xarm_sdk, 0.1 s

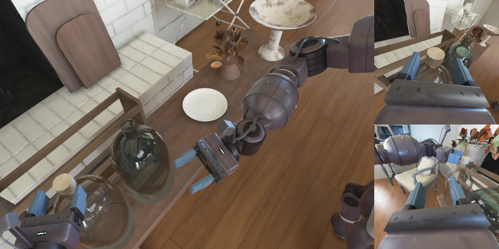R 651 360 352, 31 95 3, 93 -31 20, 54. L 833 562 348, 70 -70 -14, -71 -71 0, 70. Camera 482 526 839, 42 -44 -79, -78 -62 -6
right.set_servo_cartesian([651.0, 360.2, 352.2, 80.4, -78.3, 171.4])
right.set_gripper_position(488)
left.set_servo_cartesian([833.1, 561.9, 348.4, 179.1, -82.0, -44.2])
left.set_gripper_position(633)

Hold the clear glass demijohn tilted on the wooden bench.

right.set_servo_cartesian([654.4, 369.1, 353.4, 84.7, -79.1, 167.6])
left.set_servo_cartesian([831.1, 562.7, 342.5, 175.0, -81.4, -41.1])
